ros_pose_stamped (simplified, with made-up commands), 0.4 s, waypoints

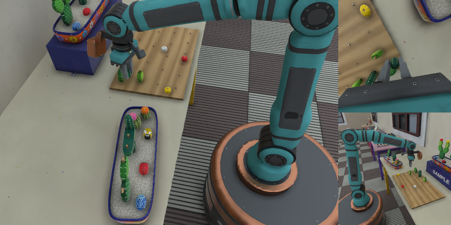R 666 -79 857, 0 0 -100, 29 96 0, 24. Camera 376 655 1583, 11 -62 -78, -98 -18 0
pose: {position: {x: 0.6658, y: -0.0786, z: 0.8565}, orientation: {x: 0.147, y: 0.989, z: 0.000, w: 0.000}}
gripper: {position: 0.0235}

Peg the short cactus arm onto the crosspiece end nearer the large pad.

pose: {position: {x: 0.6274, y: 0.0540, z: 0.9306}, orientation: {x: 0.363, y: 0.932, z: 0.001, w: 0.000}}
gripper: {position: 0.0000}
